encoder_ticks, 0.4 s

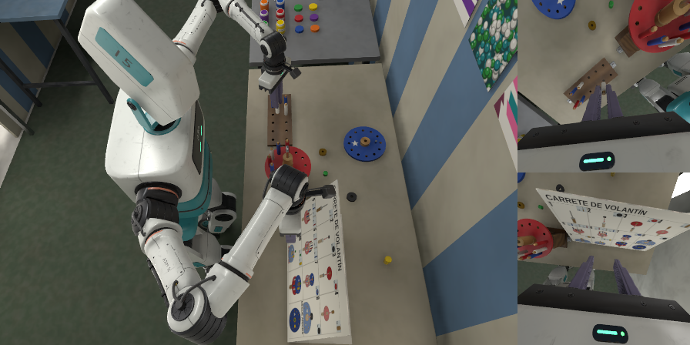R joints 134 55 -112 114 -62 94 60, 379 -249 315, 0 0 -100, -8 -100 0, 48. L joints 117 62 -110 123 103 -87 23, 371 264 214, 0 0 -100, -57 -82 0, 13. Torso joints 370. Base. Camera 358 -588 1226, -5 49 -87, 100 -4 -8
3568,2674,777,3348,1339,3120,2731,48,3384,2758,796,3445,3219,1055,2308,13,370,0,0,2048

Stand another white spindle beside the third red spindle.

3568,2674,776,3348,1338,3119,2731,48,3405,2555,850,3338,3314,1054,2395,8,371,0,0,2048
